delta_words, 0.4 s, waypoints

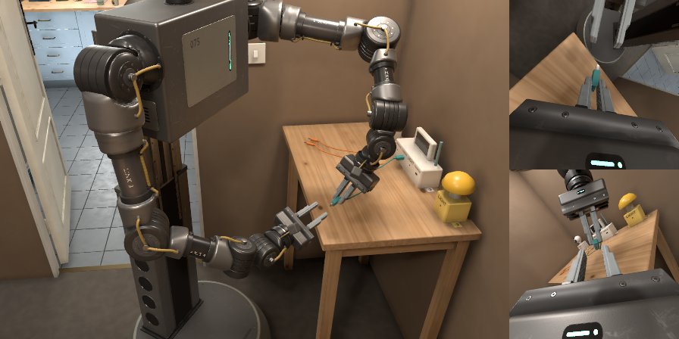R 180 760 982, 78 -17 60, 61 41 -68, 30. L 247 749 1032, -43 90 4, -63 -33 70, 11. Base. Camera 849, 0 53 85, 100 0 0

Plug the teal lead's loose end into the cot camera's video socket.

R away 1 tipaway 0 L left 7 up 10 near 8 tipaway 5 tipleft 1 close 11 B500500500
